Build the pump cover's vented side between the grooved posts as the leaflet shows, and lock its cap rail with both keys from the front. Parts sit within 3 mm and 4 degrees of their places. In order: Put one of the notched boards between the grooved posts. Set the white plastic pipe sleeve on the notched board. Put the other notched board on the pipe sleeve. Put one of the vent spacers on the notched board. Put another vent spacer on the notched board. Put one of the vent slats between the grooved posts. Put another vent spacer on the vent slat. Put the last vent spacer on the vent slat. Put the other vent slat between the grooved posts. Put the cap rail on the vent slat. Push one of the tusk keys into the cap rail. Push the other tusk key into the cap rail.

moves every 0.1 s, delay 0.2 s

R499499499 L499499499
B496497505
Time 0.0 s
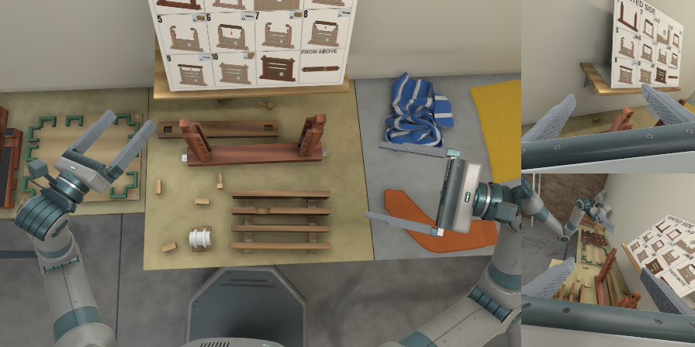C577 R555667285406523525519476595128e637717218 L428683324549522584582457464128e365743244

B485491515
B475485526
B473483528
B480488520
hold
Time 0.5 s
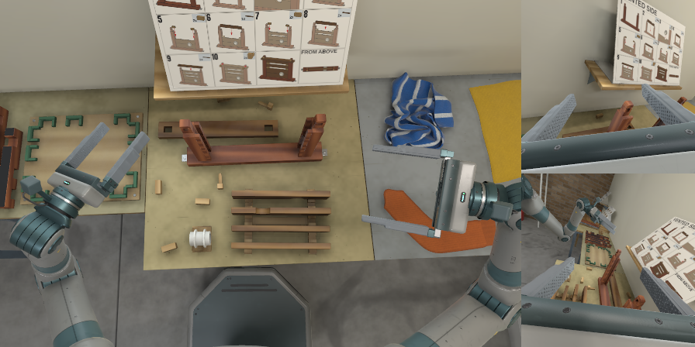C577 R552667282405523520514476596128e638717219 L424683314544522587584457468128e365743234

hold
hold
hold
hold
hold
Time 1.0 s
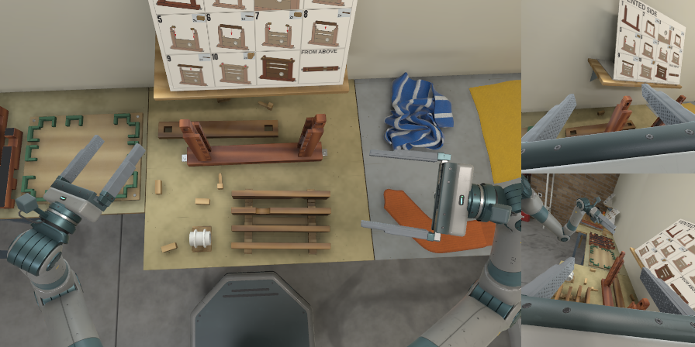C577 R551667281404523518512476596128e639717219 L422683310542522588585456470128e366743224

hold
hold
hold
hold
hold
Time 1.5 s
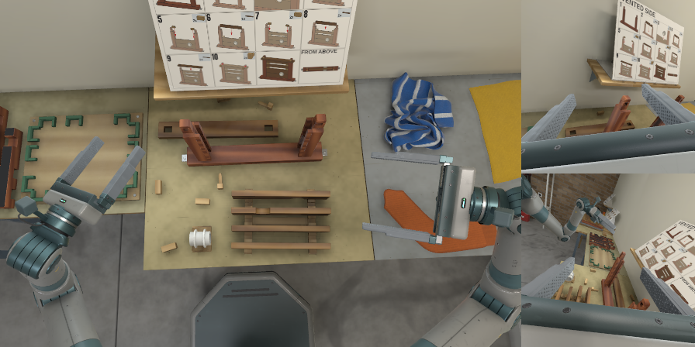C577 R552667280404523518512476596128e639717219 L423683309542522588585457470128e365743224

R498505499500501491500 L501502497495505505500
R497513501499503482500 L503505497490510510500
R493525504499504474500 L505509495484517517500
R489536506499505471485 L506513493480521521500
R484551508498506469500 L508517490478523524500
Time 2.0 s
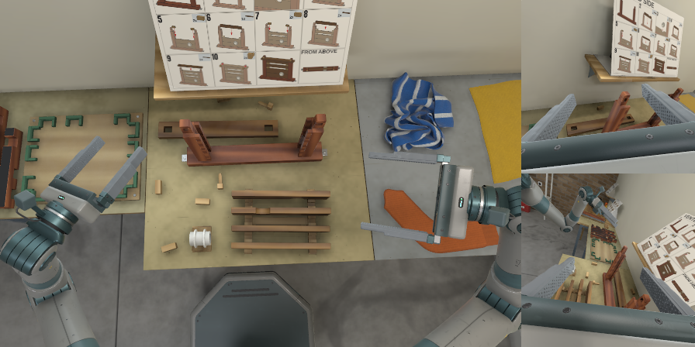C577 R552669280407530519511475596128e640713220 L423683309545527585585459468128e363739226

R480562510498507469474 L511522488478524525489
R477571511497507470500 L515528486478524526500e490444529
R475574511497506472475 L518534484479523527479e490441525
R473575509495506474500 L521544482482520529500e492441522
R473573507495505477476 L523553480485517531483e499446523
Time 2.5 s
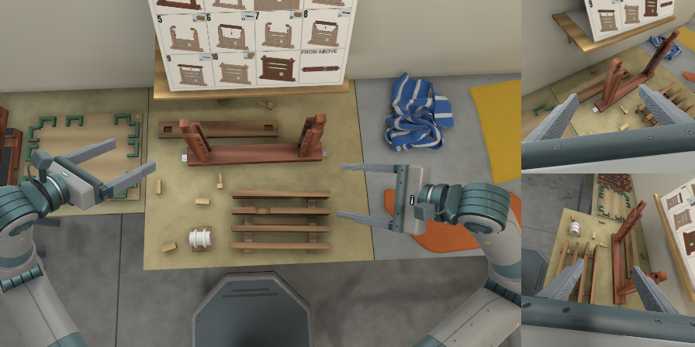C577 R545689284429566524508475596093e641702227 L428691306552564556584475451117e355717237

R475566504494505480500 L524562479489513532500e506457524
R478558501493503484492 L524566480494510532486e516474527
R481549497492502488500 L521563481499509528500e517483523
R481546494491501491500 L517558483502509523500e514485518
R479550491491499493500 L512550483503512516500e507493508
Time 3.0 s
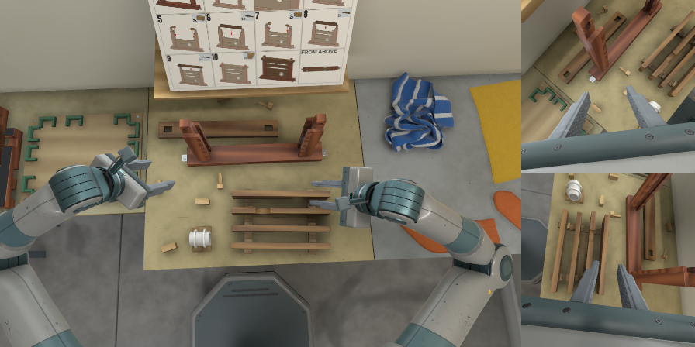C577 R534720287456588520507481598036e629707243 L438716298523592530576502434071e354697246

R475557488490498494500 L508546481503515510500e500505498
R472561487490497495500 L505547472501522504500e487518482
R472560487491497497500 L503549462499529498500
R477550489494497498500 L500549451496535493500
R483538490496497499500 L498547443493537489500
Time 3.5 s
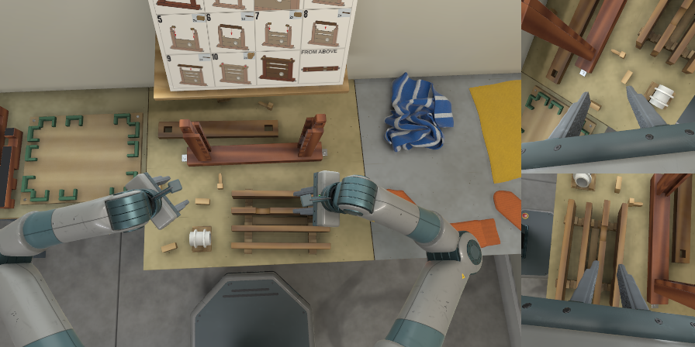C577 R524743284464593506504495600036e618717248 L442737290512595530558518421071e357696249

R490522493498498499500 L496542440492536487500
L495536441492532486500
L496528451493525488500
L496520463495518491500
L498511478497511495500
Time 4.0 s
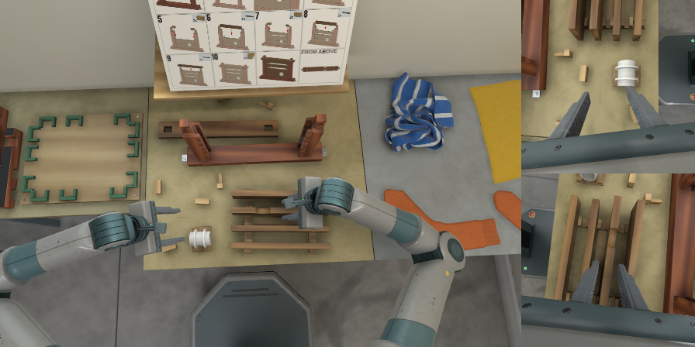C577 R518755281466594500501500600036e612726248 L441755268536593510515505401071e342704228

hold
L501501495499502499500
hold
hold
L500499499
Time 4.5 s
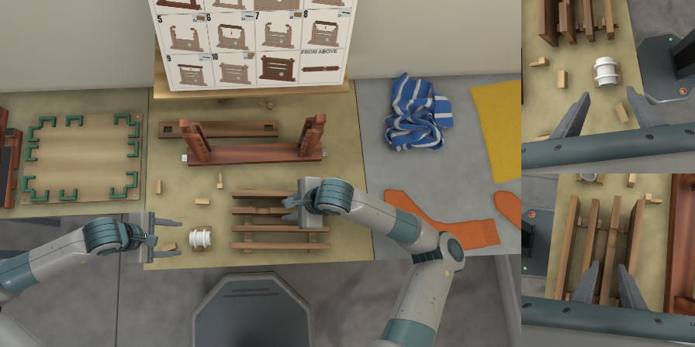C577 R518755281466594500501500600036e612726248 L440759261542591502503500400071e337704219

hold
hold
R501498499 L500498499
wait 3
R498506499
R496514500
R493520499
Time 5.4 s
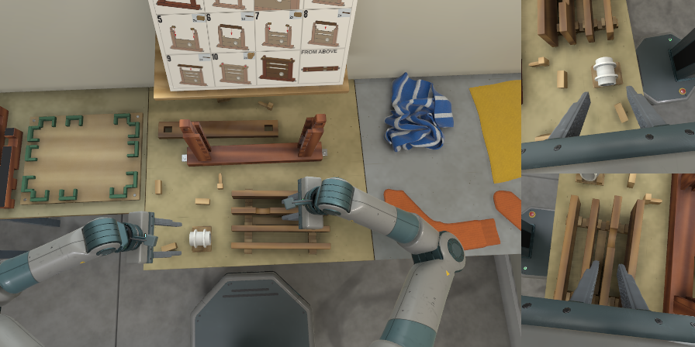C577 R519755281466594501501500600036e612726248 L440759260542591501503500400071e337704219

R493522500
R493520500
R494518499
R495512499
R497506499500500500464
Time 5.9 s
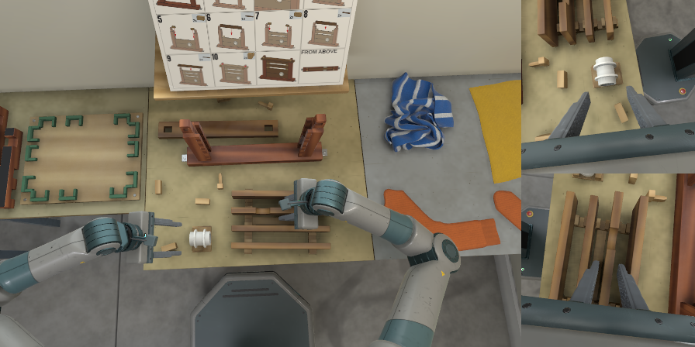C577 R516762281466594500501500600036e611729246 L440759260542591501503500400071e337704219

hold
hold
hold
R501498499
R501489499
R500477499500502500500
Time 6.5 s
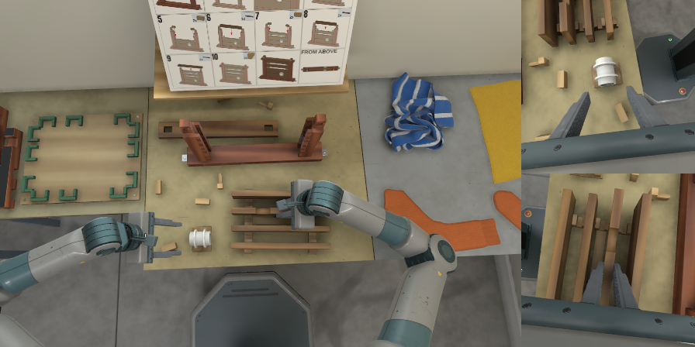C577 R515765281466594500501500600017e610731246 L440759260542591501503500400071e337704219

R497459499499509500500
R494445498497516501500e493475524
R488434498495525500500e489464534
R483428497495530500500e487445542
R477427496495535499500e484431547
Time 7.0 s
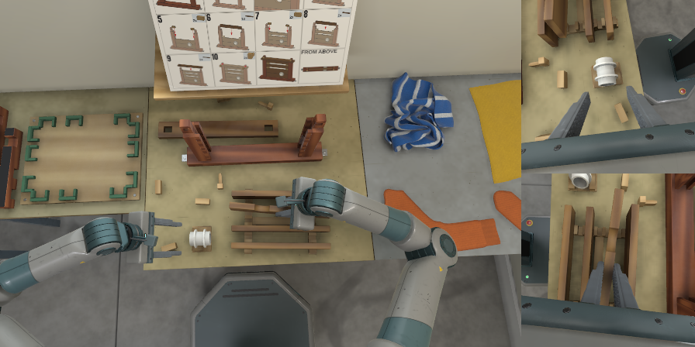C577 R514753281466594502512502599017e609727250 L440759260542591501503500400071e337704219

R475429494497538498500e479422547
R476434494498540498500e475415543
R478441494499541498500e472415536
R481449497499542498500e470413529 L501499498
R483455499500542498500e470412521 Le500497502
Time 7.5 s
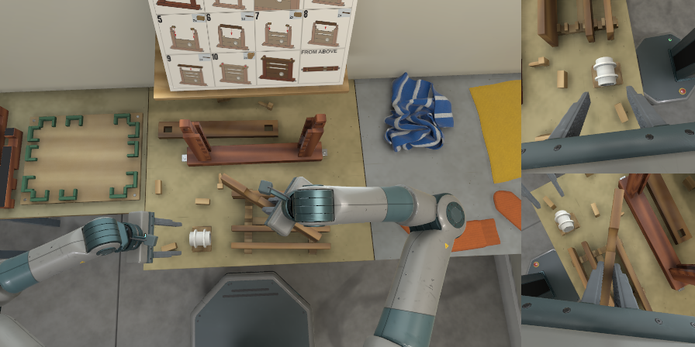C577 R505725280472595514559505580017e601700268 L440759260542591501503500400071e337704219

R486462501500542498500e471414514
R489465504501542498500e468424509
R493471507501542498500e469432504
R495475510502542498500e468440501
R496478514502542498500e470441497
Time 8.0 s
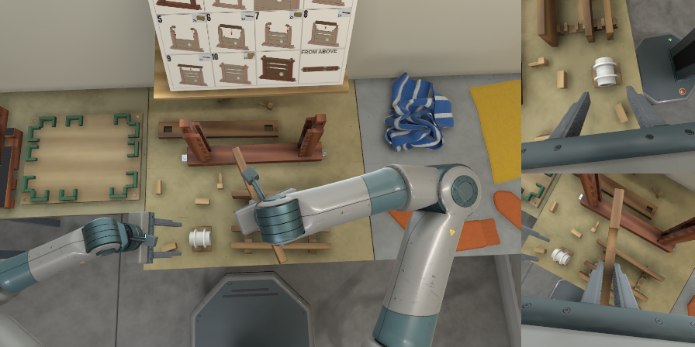C577 R498709280488596526594503533017e589665277 L440759260542591501503500400071e337703219

R497481517502542498500e470447495
R498482520502542498500e472450493
R500484523502542499500e473457492
R501486527502542499500e474468494
R502487530502542500500e475477496
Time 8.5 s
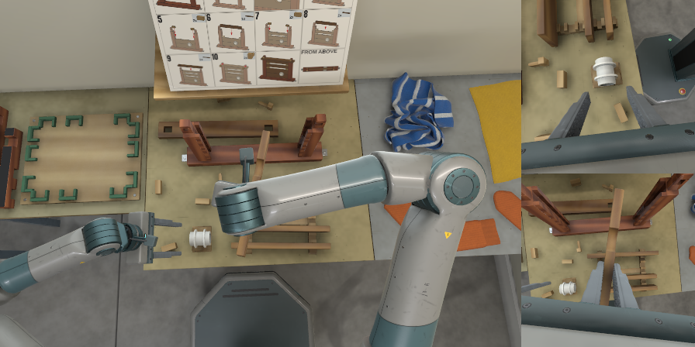C577 R496701287508595528597499474017e576642277 L440759260542591501503500400071e337703219

R502488533502541500500e473476495
R502489535502541500500e472480496
R501490537502541500500e470479495
R502490540501542500500e468483495
R502491543501541501500e466489498
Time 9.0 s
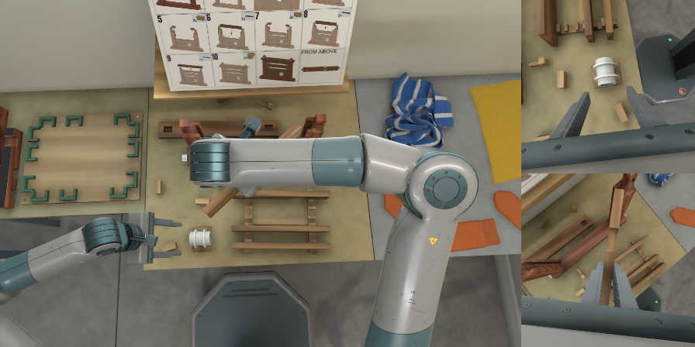C577 R497697300524595520565499424017e566630275 L440759260542591501503500400071e337703219

R502491544501540501500e463490497
R502493539501535501500e466497500
R501493532502528501500e470501501
R501495520502517500500
L501499499
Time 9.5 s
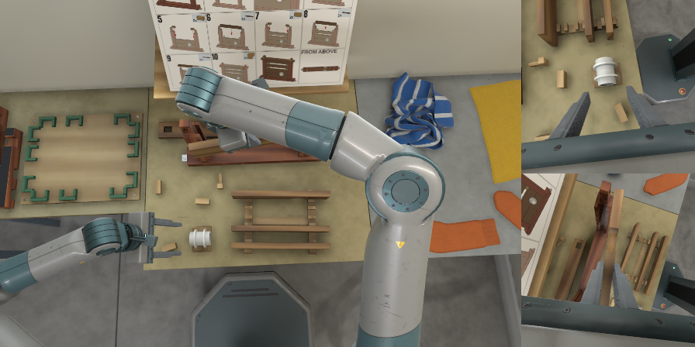C577 R497694317531595503514499401017e552625273 L440759260542591501503500400071e337703219

hold
hold
hold
R501500508
R500503516
